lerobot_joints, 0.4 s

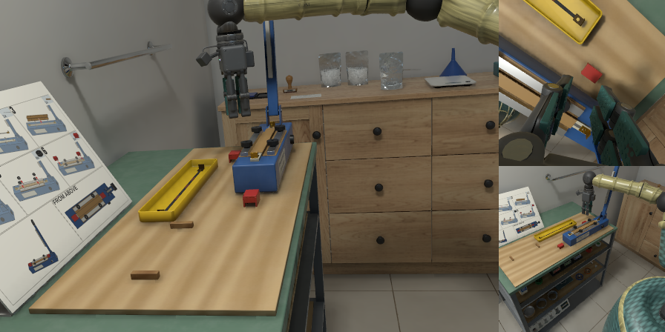R joints 116 34 69 75 112 91 3, 884 -225 142, -1 0 -100, 56 -83 0, 36. Torso joints 422. Base. Camera 331 888 353, 42 -87 -28, -91 -41 -10
{"j1.pos": 116.0, "j2.pos": 34.0, "j3.pos": 69.1, "j4.pos": 74.5, "j5.pos": 112.3, "j6.pos": 90.9, "j7.pos": 2.6, "grip.pos": 32, "t1.pos": 422.2, "forward.pos": 0.0, "left.pos": 0.0, "turn_left.pos": 0.0}

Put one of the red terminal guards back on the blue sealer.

{"j1.pos": 111.0, "j2.pos": 33.2, "j3.pos": 72.2, "j4.pos": 72.5, "j5.pos": 108.4, "j6.pos": 90.1, "j7.pos": -44.2, "grip.pos": 32, "t1.pos": 422.2, "forward.pos": 0.0, "left.pos": 0.0, "turn_left.pos": 0.0}
